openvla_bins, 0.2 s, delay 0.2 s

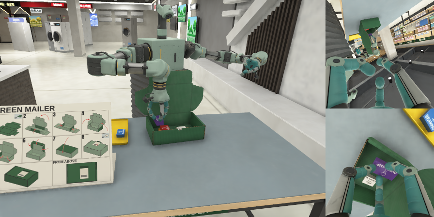R -17 44 1015, -2 92 39, -28 -38 88, 27, tips 0 -19 145, 21 11 146, -21 10 146. L 518 -233 1296, -68 48 -56, 73 41 -54, 9, tips 0 0 147, 16 -10 108, -17 -9 108. Base. Camera 553, 2 -92 -39

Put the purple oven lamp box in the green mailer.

161 125 138 128 130 129 23 128 128 128 128 128 128 128 128 128 128 128 128 128 128 128 17 128 128 128 128 128 128 128 128 128 128 128 128
